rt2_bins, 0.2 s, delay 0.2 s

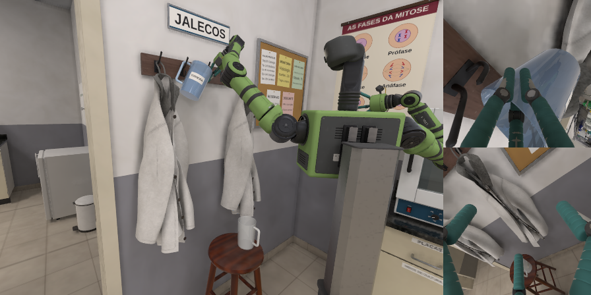R 405 -191 1497, 71 69 -16, 69 -72 -6, 102. L 435 561 1631, 25 66 -70, -49 -54 -68, 9. Camera -709 376 1466, 98 9 -19, 9 -100 3

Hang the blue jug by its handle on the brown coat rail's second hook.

0 128 128 128 128 128 128 0 128 128 128 128 128 128 255
